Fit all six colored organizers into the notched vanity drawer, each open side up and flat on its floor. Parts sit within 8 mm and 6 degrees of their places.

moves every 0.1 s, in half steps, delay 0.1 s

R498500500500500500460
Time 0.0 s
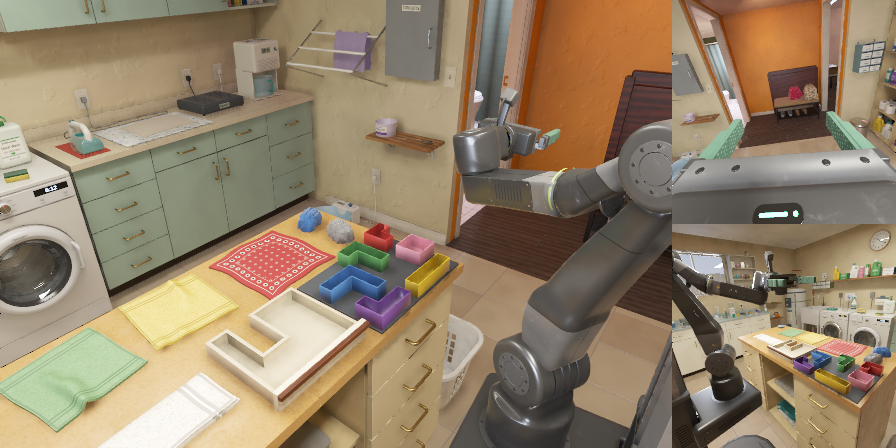C528 R601575500568507573573505432110e597548378

R500504500500502504460
R504508502500504510460
R508516504502506524500
R512528502504510538500
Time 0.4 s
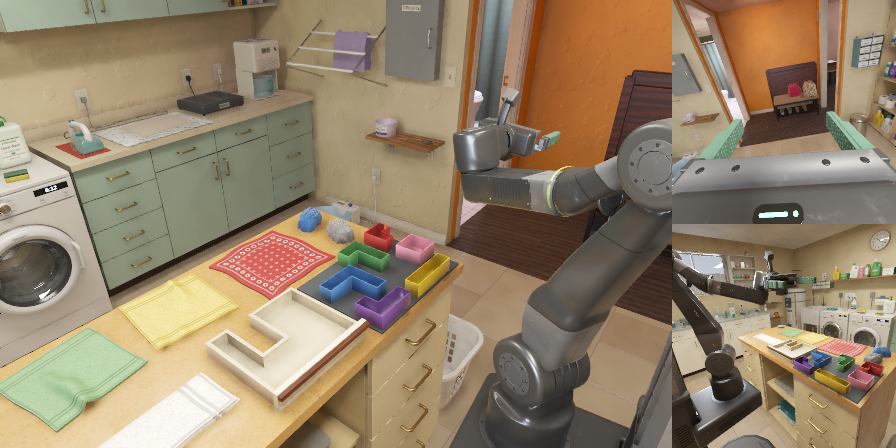C528 R602577501569513572571512430110e597547378

R510540502504514550500
R504550502504518558500
R494554502502520562460
R486556500502522564460
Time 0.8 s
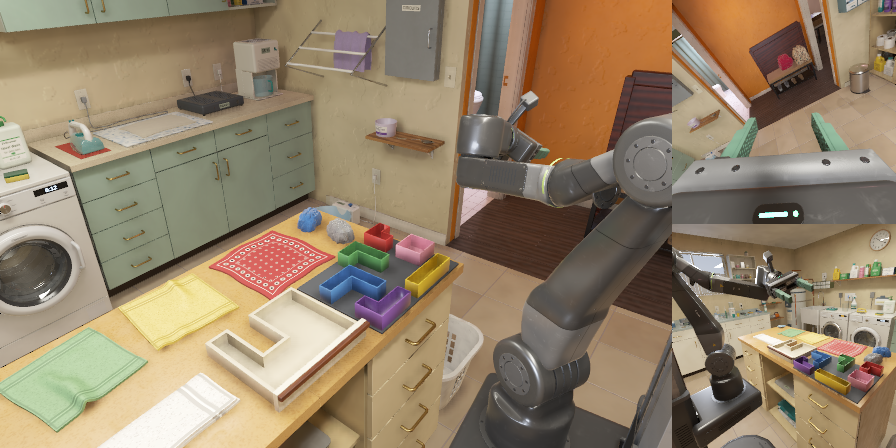C528 R604587501566539564550540424053e596547381

R476556498502522564460
R466554498500522564474
R454552496498522562500
R446550494496524562500
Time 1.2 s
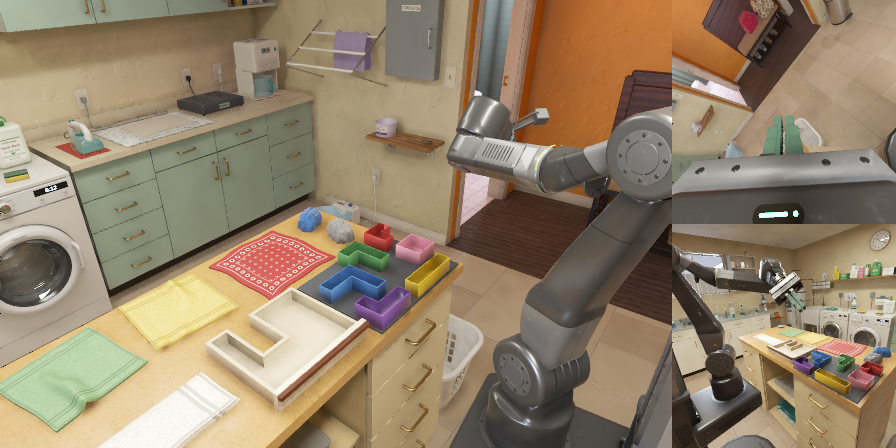C528 R597599501551567555513557419003e595546384

R436546492494524562500
R426542492492524562500
R418536490490524562500
R410528488488524562500
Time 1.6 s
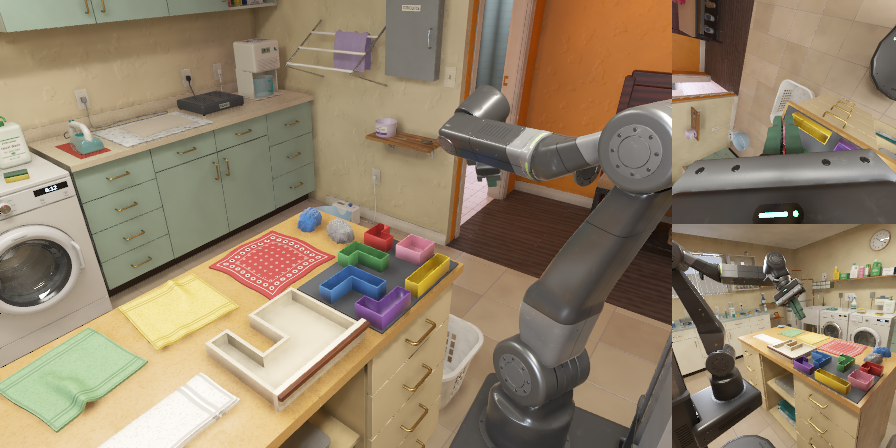C528 R579609499519589542467546418003e594545387

R402520486486524562500
R396512484484522562500
R398502482482520558500
R404494482482516550500
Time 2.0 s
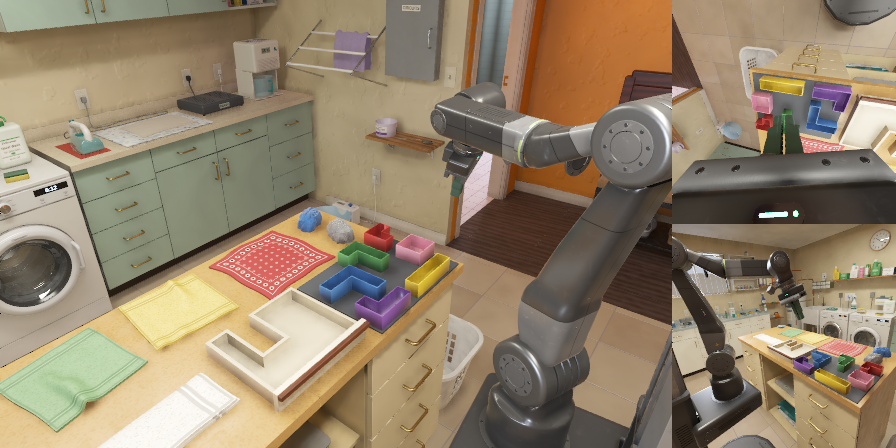C528 R559611496489594532442520421003e593545389

R424490486484512538500
R450492492488508526500
R474494496494504514500
hold
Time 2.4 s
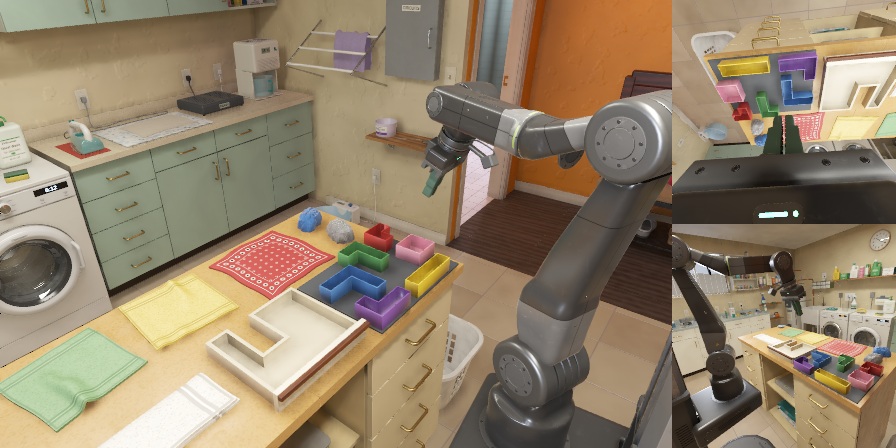C528 R547610494471592526434501425003e593545391

hold
R500502500
R502508504500506500500
R504518512498514502500
R506534524498528502500
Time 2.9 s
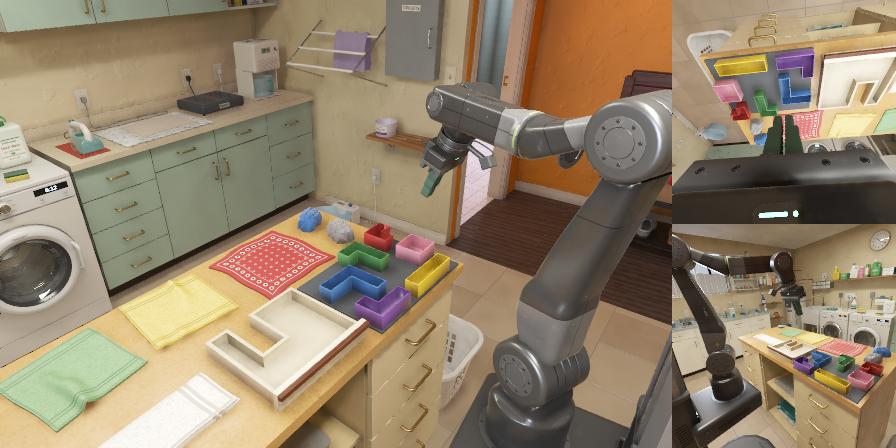C528 R548611494472592526432500427003e592544392

R510552536496542500500
R512566546496554500500
R514574552496562502500
R514578552498564500500
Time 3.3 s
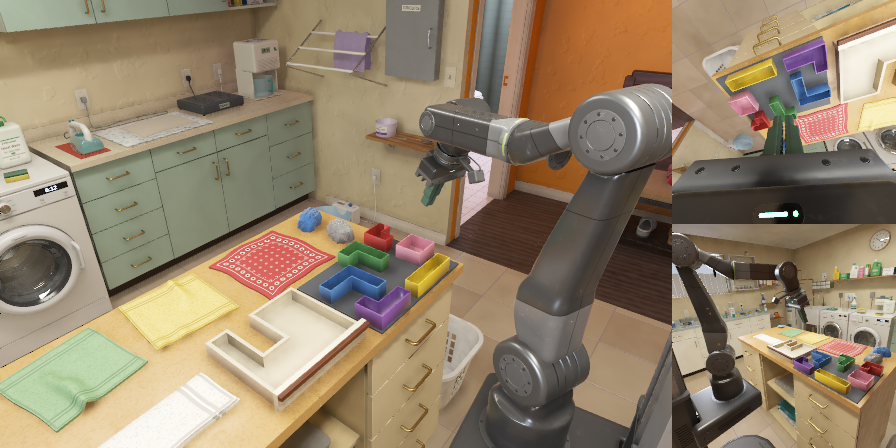C528 R550623503481593532411497454003e587543401

R514580552500564500500
R514580552502564498500
R516580552502564498500
R516584552504566498500
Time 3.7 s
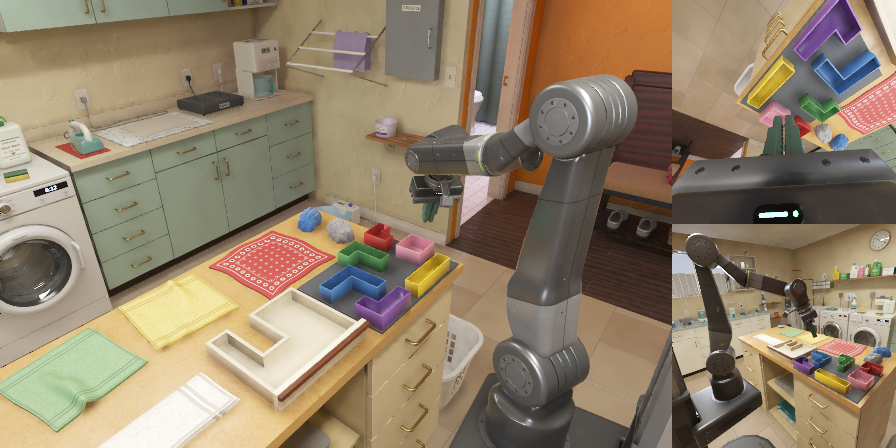C528 R553640515498593536400497500003e578544417

R518588550506566496500
R518594548508564494500
R516600546508560494500
R514598536508548494500
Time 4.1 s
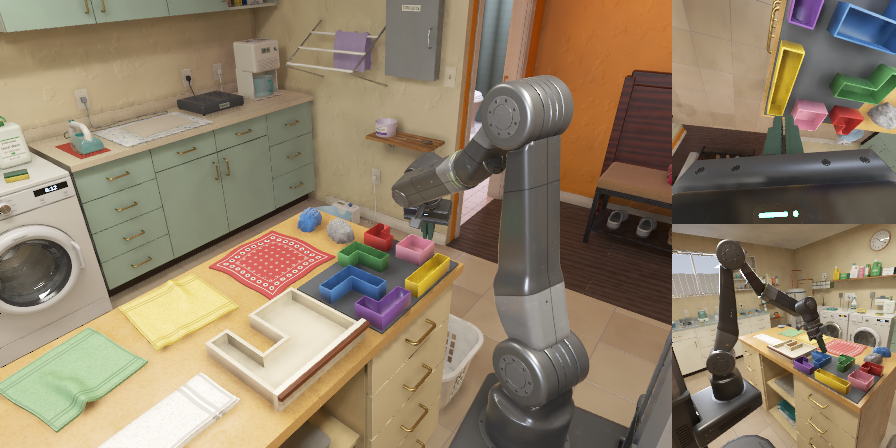C528 R557660525518592536412499547003e566551439

R510588524506532494500
R506564510504518496500
R502540502
R502518498
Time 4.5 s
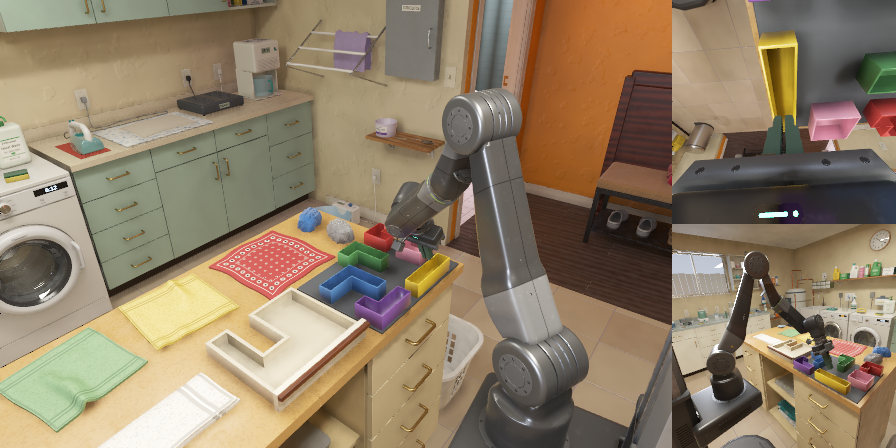C528 R559677530529590533424501565003e559557452

hold
hold
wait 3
R500496496
hold
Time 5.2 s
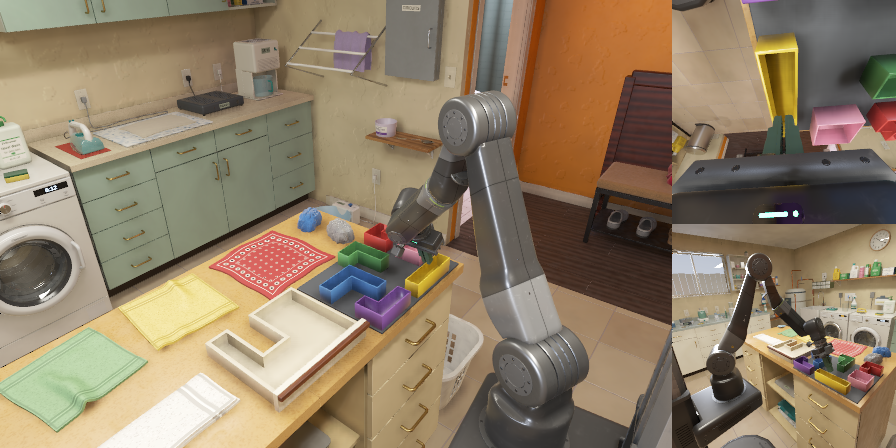C528 R559679530529590534424500564003e559558452

hold
hold
R506516502
R510532508
R508542508
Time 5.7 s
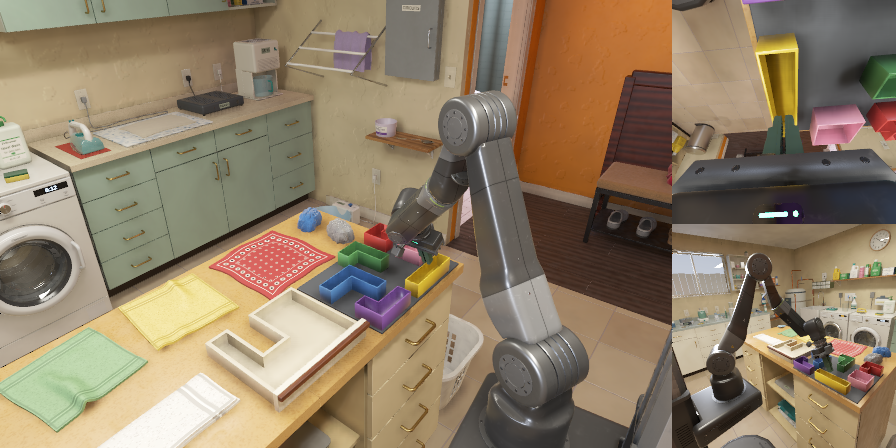C528 R560681531529590534424500565003e559559455

R504542504
R502534500
R502522498500500502517
hold
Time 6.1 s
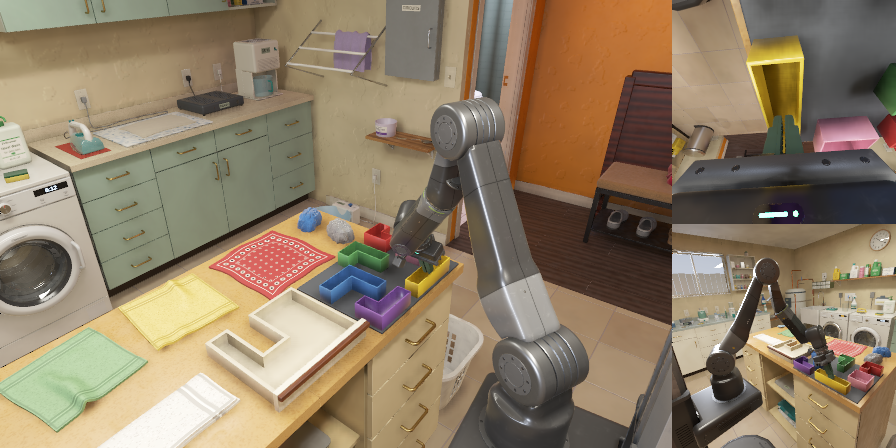C528 R560689532529590534424501564003e557563461

hold
R500498498
hold
hold
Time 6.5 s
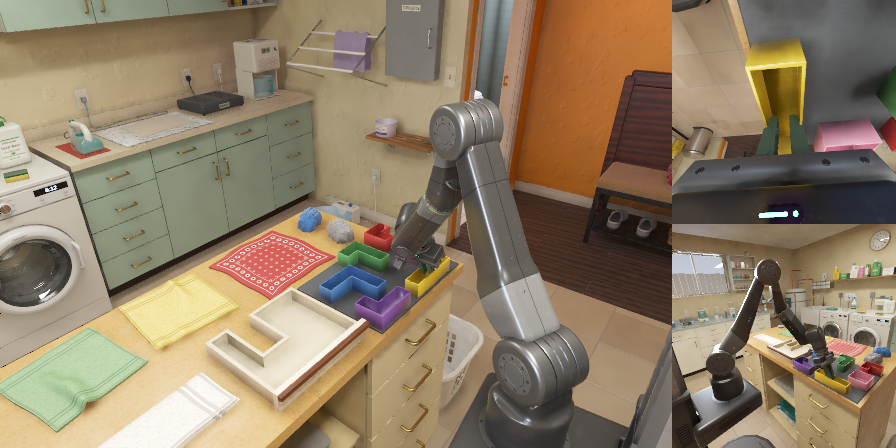C528 R560690532528590533424500564017e557563461

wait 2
R500484498
R500466498
R500434496502500500500
R492412492502498500500
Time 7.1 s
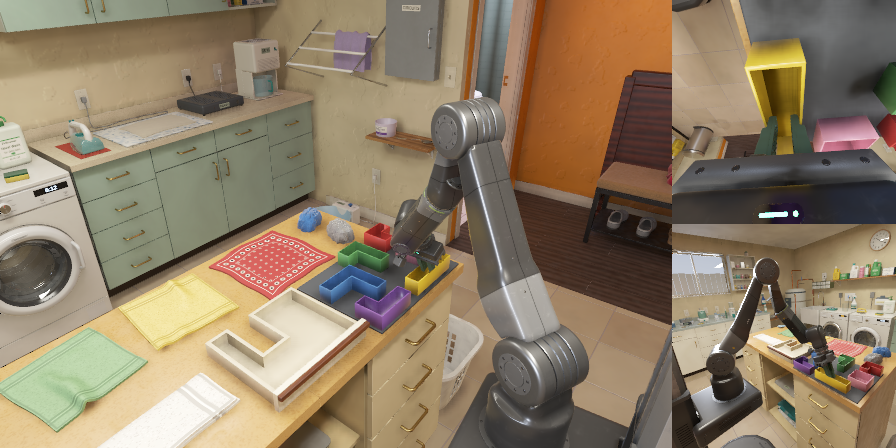C528 R560685532528590533424500564017e559560456

R460408472500486500500
R426422450500472500500
R402446434500462498500
R392468428500458500500
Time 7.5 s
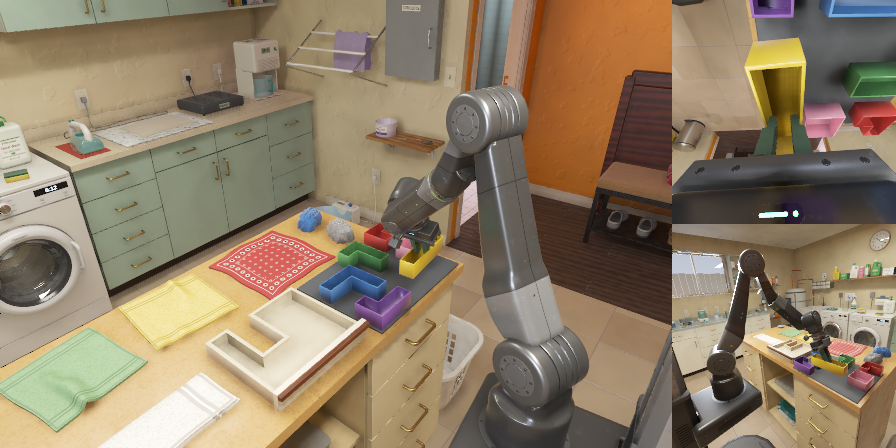C528 R549667525523590538415499553017e561552439

R386482426500458500500
R386490424500456500500
R384496424498456500500
R384498422498456500500
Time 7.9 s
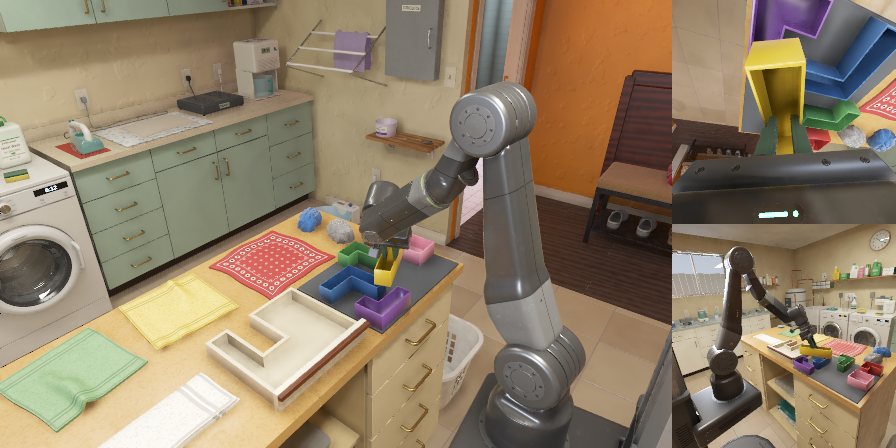C528 R525664509511589543403500523017e558549428

R384500422500456502500
R384502422500456502500
R384504422498454502500
R382506422498454500500
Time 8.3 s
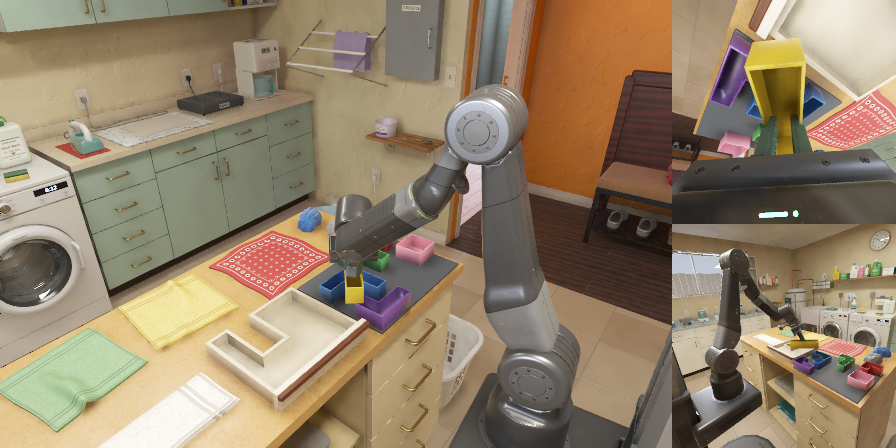C528 R499664493496589545400500491017e552550422

R384508422498456500500
R384508422500456502500
R384510420500456502500
R384512420498456500500
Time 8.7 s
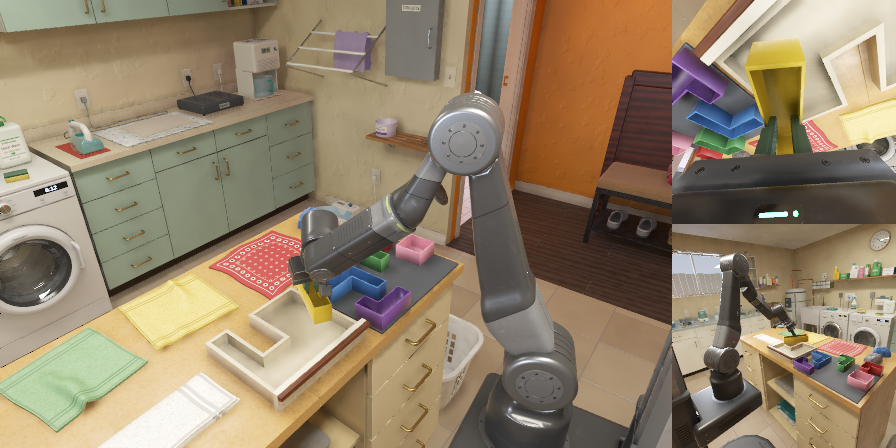C528 R474665476482590541409500459017e543553418

R384518420498456500500
R390524422500456502500
R404534432500462502500
R422540444498468502500
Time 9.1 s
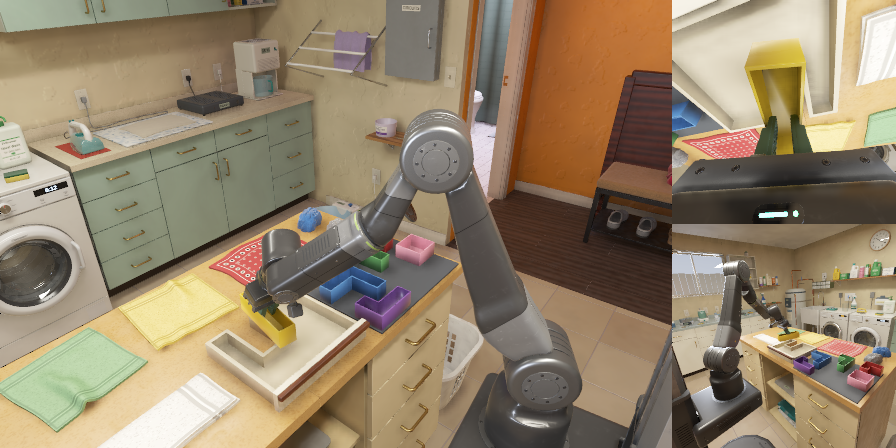C528 R450669459470590533426501432017e531558414

R452540466498480500500
R478532486500490502500
R496518496
hold
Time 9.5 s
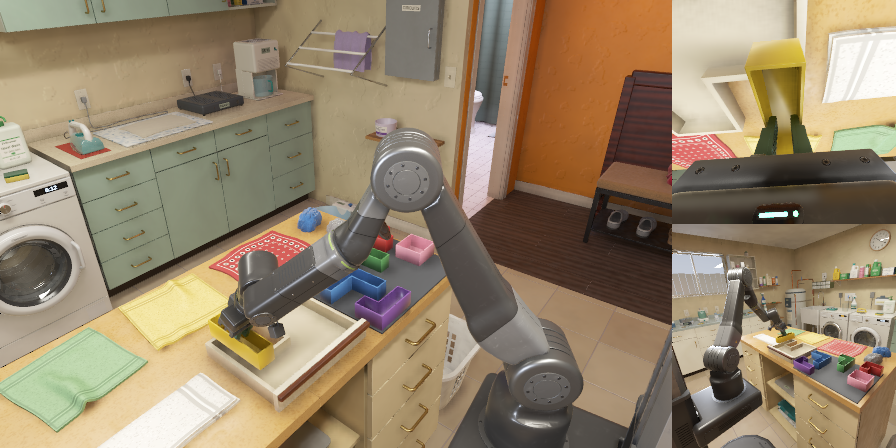C528 R440677453466590528436500424017e524563413

hold
R502498500
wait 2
R502498502
hold
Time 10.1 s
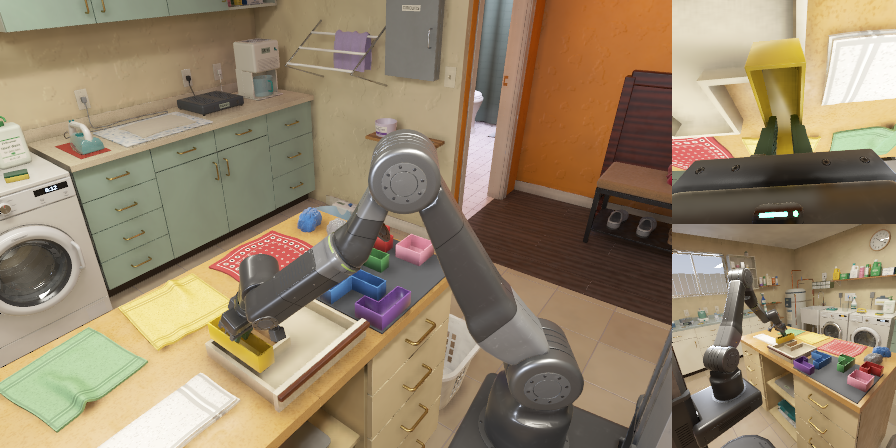C528 R440678453466590528436500423017e524563413

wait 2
R504500500
R504504502500500498500
R504508502
R502508500
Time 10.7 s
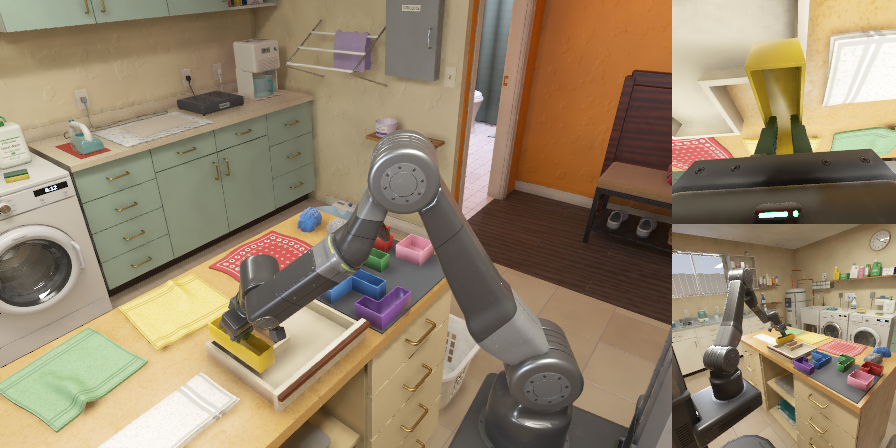C528 R441678453467590528436500423017e523563414

R504508500
R504508500
R502510500
R502510500
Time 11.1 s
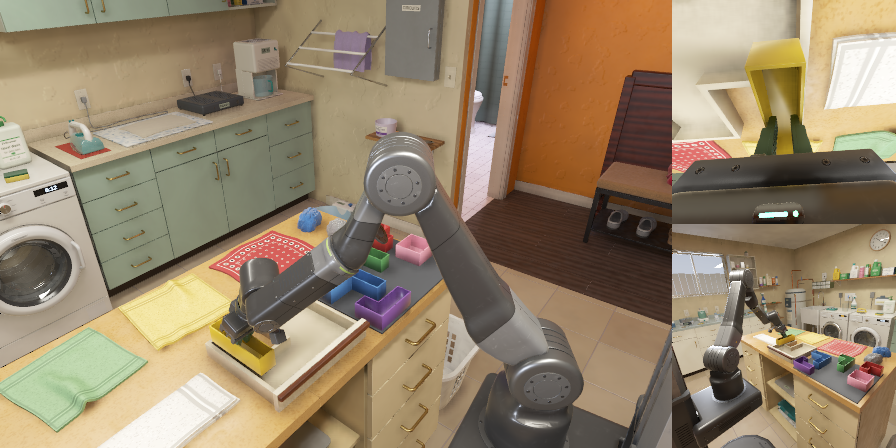C528 R441681453467590528436500423017e522564414

R502510500
R502508500
R502508500
R502508500
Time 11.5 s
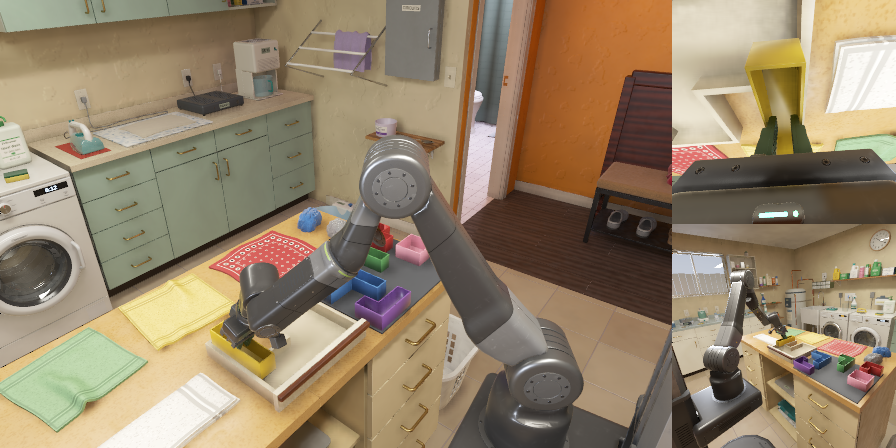C528 R441683453467590528436500423017e520565414

R502508500
R502510500
R502510500
R502508502
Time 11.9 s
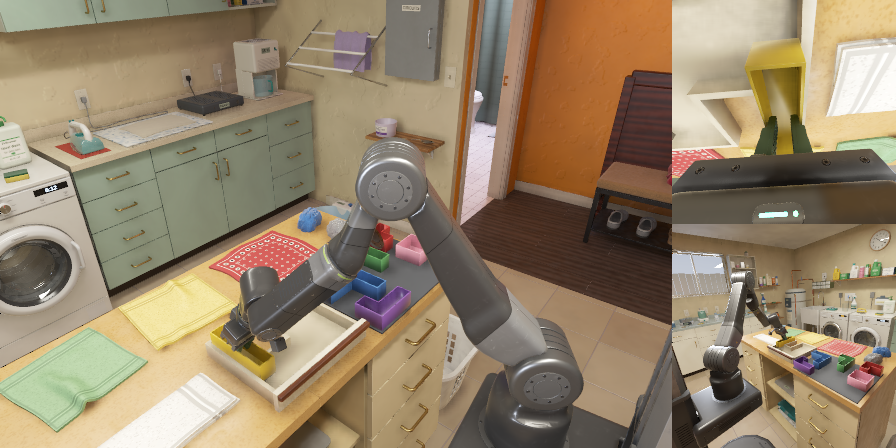C528 R440686453467590528436500423017e519567415

R500508502
R500508500
R500508500
R502510500
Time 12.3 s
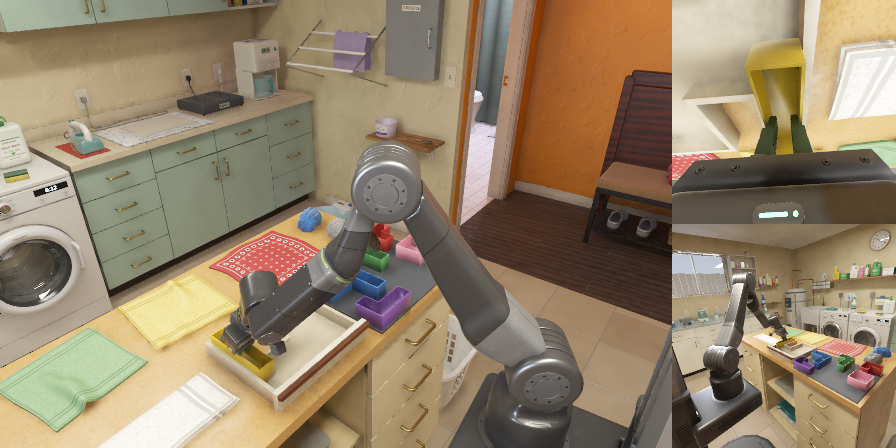C528 R440688454467590528436500424017e517568415

R502510500
R502508500
R502506500
hold
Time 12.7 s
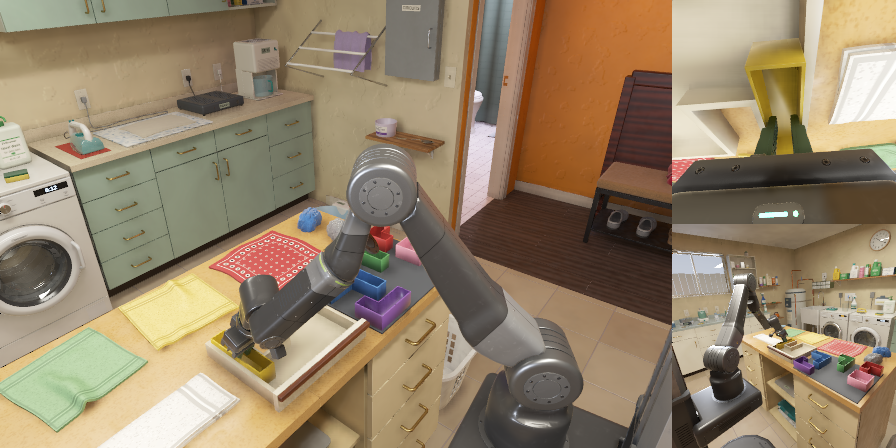C528 R440690454467590528436500424017e516569415

hold
R502500500500500500492
R502500500500500500492
R502500500500500500492
hold
R502500500500500500492
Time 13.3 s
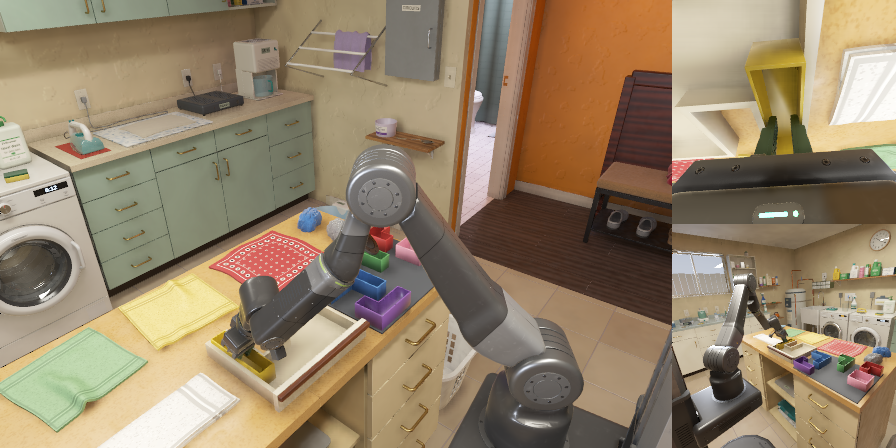C528 R440691454467590529436501424008e516569415

hold
hold
hold
hold
R502498500500500500503
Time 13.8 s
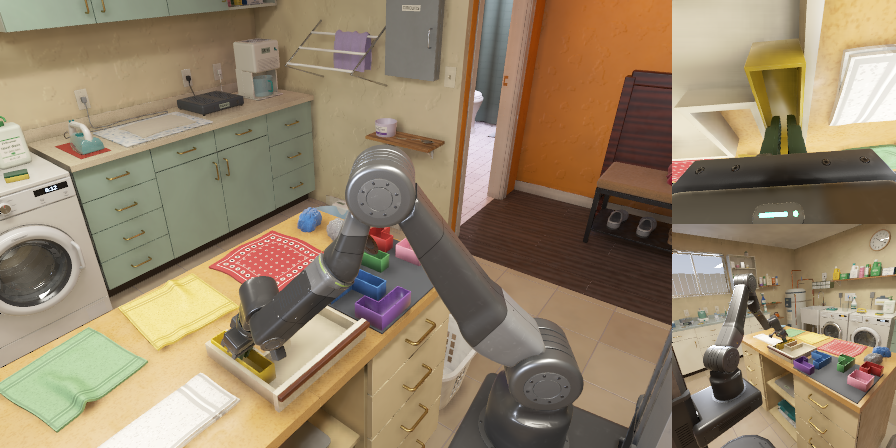C528 R440691454467590529436501424005e516569415

hold
hold
hold
R504498500500500502496
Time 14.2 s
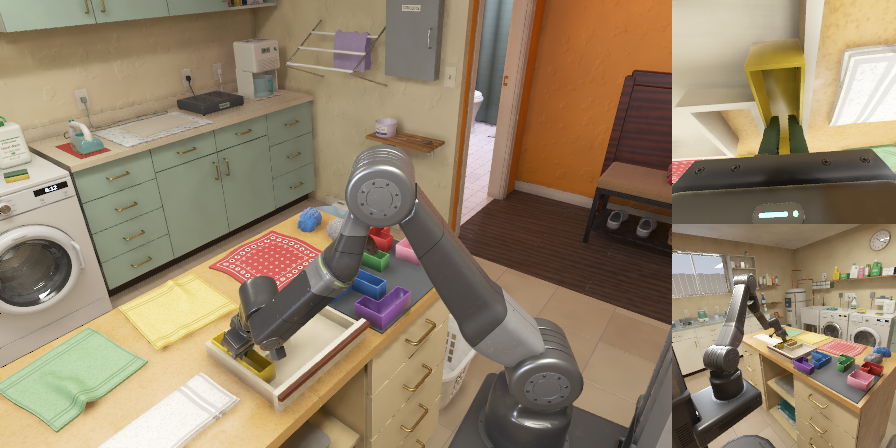C528 R440691454467590529436501424011e516569415

hold
hold
hold
hold
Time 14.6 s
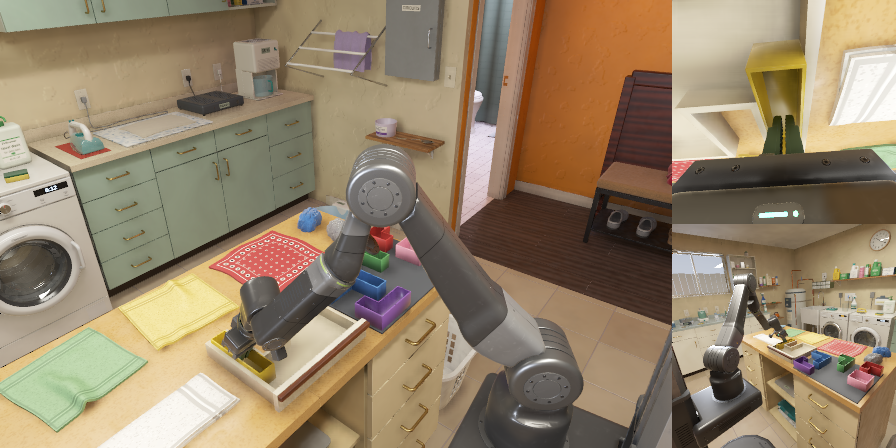C528 R440691454466590529436500424004e516569415

hold
R502486500
R502470500
R504444500
R512424504496504502500
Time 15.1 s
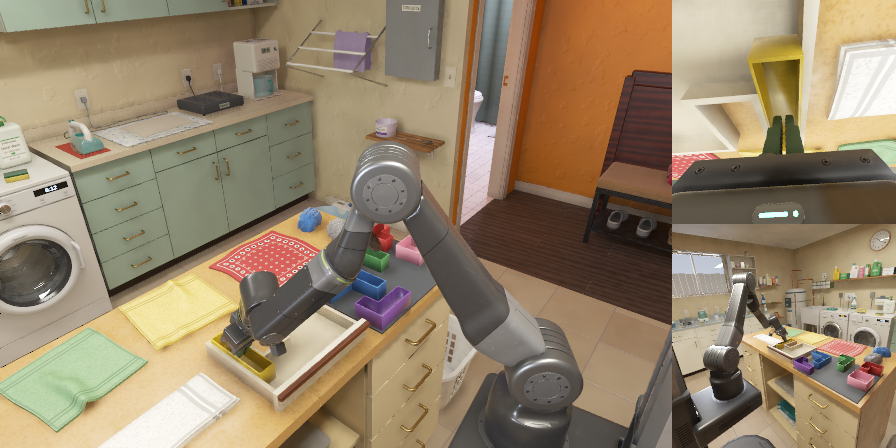C528 R440684454466590529436500424004e520566414

R538416518488516510500
R568424532478530518500
R592444544474542520500
R604466550474548520500
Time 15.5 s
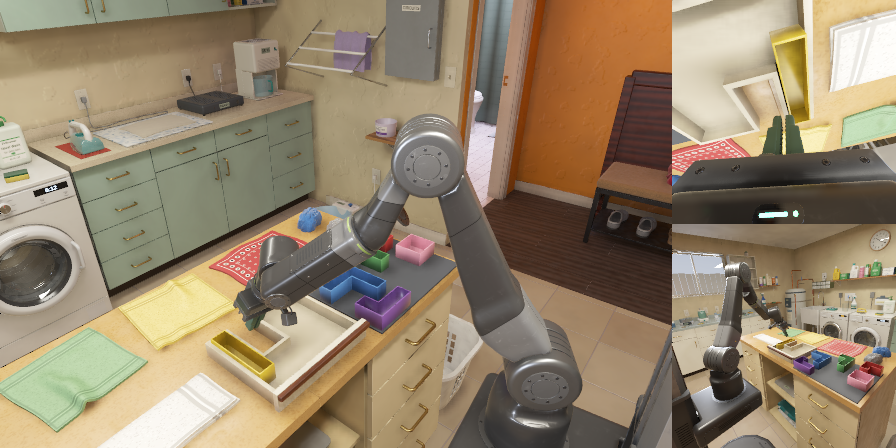C528 R453669460461589524422483439004e537555416

R610482554476552516500
R614488556478556510500
R616494556484558504500
R618500556488558498500
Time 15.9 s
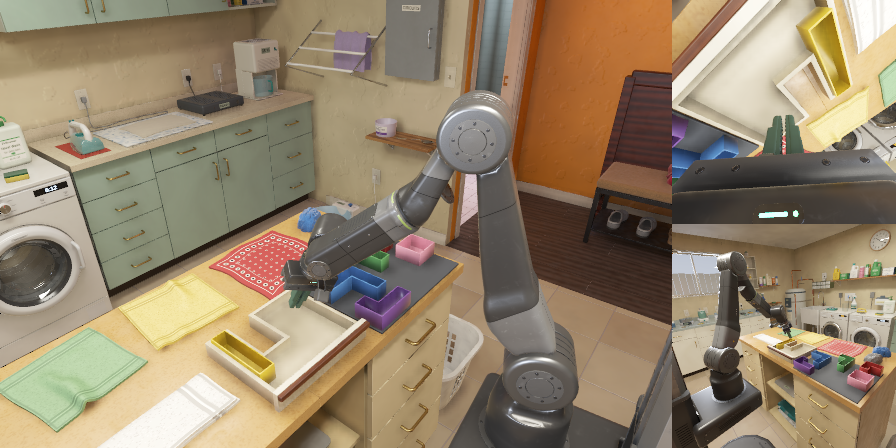C528 R480666473464590526407468484004e553549418

R618504556490558490500
R618506556494560486500
R614508554498560480500
R610512550500558474500
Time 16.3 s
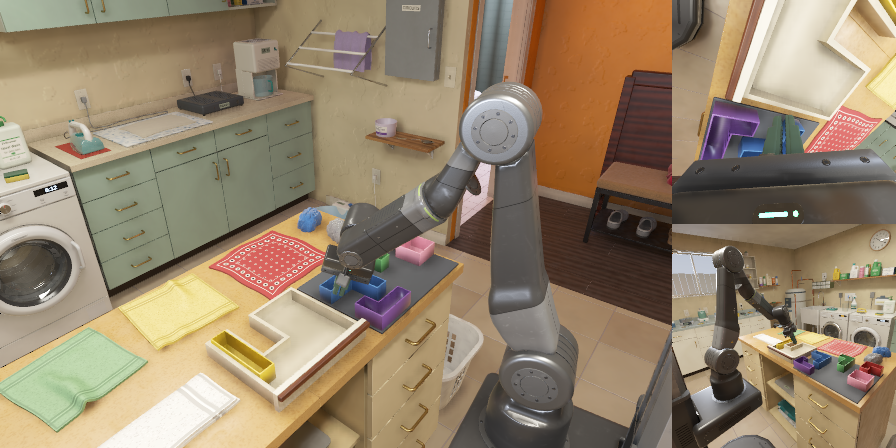C528 R502667483484593532406476522004e559548420

R606516548502556470500
R600522544504552468500
R584530538506544470500
R566538530506536474500
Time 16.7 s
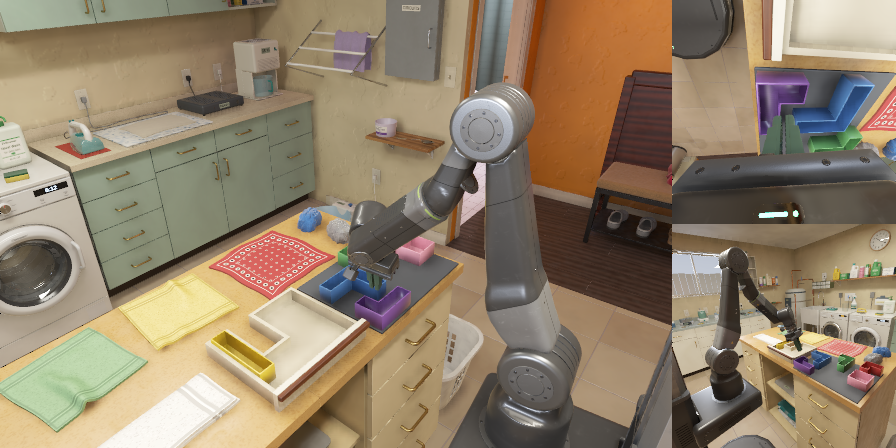C528 R524672492516593533418494557004e555550427

R540536518504522482500
R518528506502510490500
R506516500
hold
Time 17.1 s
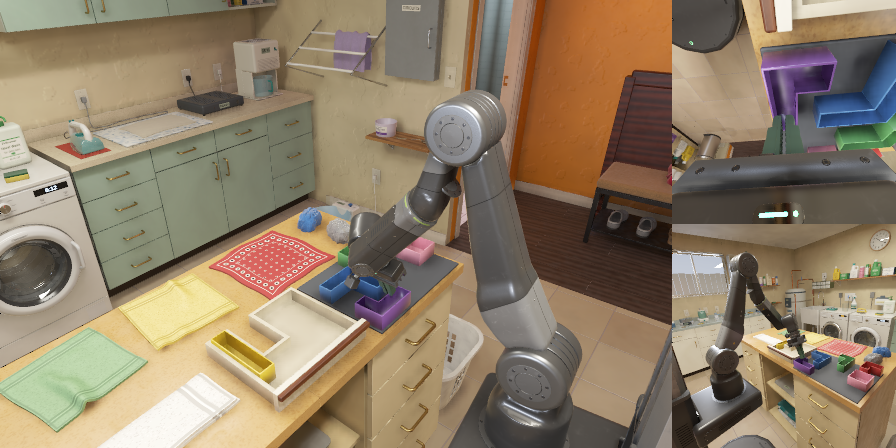C528 R529678495528591532424500565004e549553432

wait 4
R500500498
hold
hold
hold
R502516498
R500532498
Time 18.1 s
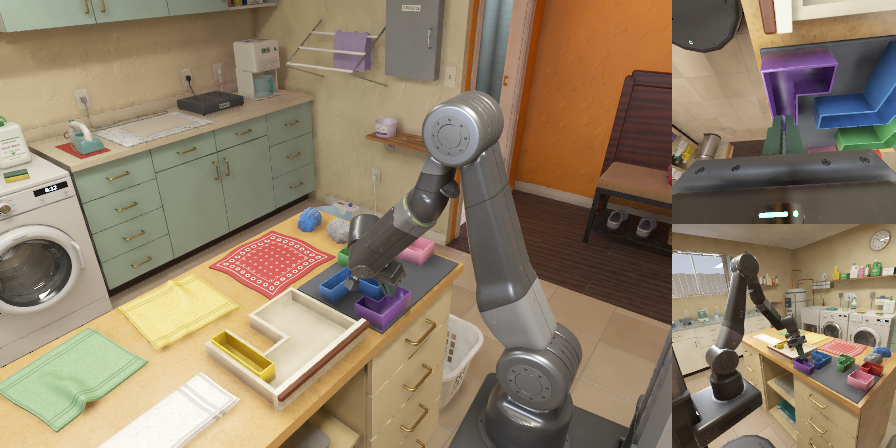C528 R529680495528591532424500565004e548554433

R500542500
R502542500
R502534498
R500522498500500502517
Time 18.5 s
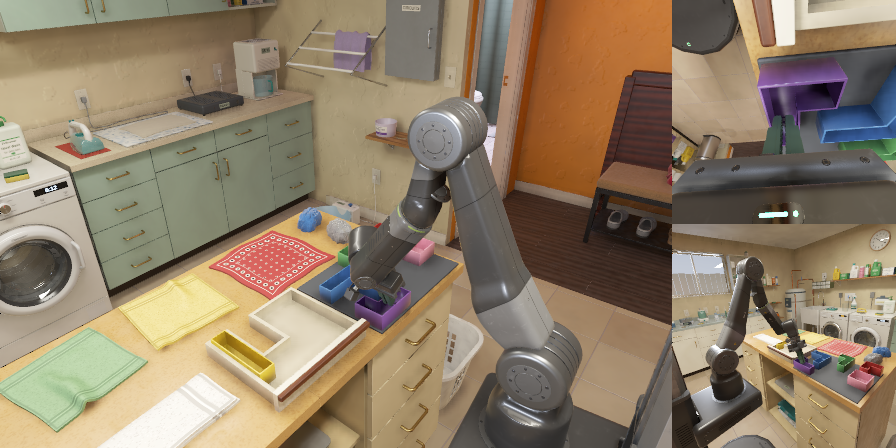C528 R529688495528591532424500565004e542558438

R500510498
hold
hold
R502498500
